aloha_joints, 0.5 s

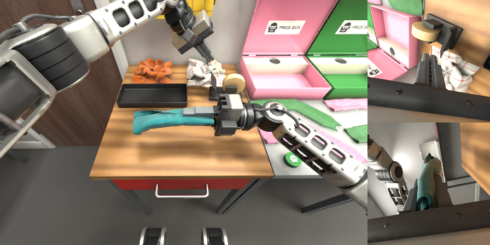R joints 21 38 -39 107 -53 49 10, 377 -9 937, 0 100 0, 0 0 -100, 22. L joints 84 1 -75 40 -76 68 -151, 603 -84 967, 8 -63 -78, 10 78 -62, 2. Torso joints 383. Base. Head 0 52. Camera 115 0 1249, 62 0 -79, 0 -100 0
[1.466, 0.014, -1.310, 0.695, -1.333, 1.183, -2.634, 0.01, 0.370, 0.670, -0.689, 1.860, -0.931, 0.855, 0.169, 0.20, 0.383, 0.000, 0.000, 0.000, 0.000, 0.908]

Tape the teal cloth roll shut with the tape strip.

[1.494, 0.066, -1.304, 0.781, -1.329, 1.207, -2.582, 0.00, 0.369, 0.669, -0.688, 1.860, -0.930, 0.855, 0.167, 0.11, 0.383, 0.000, 0.000, 0.000, 0.000, 0.908]
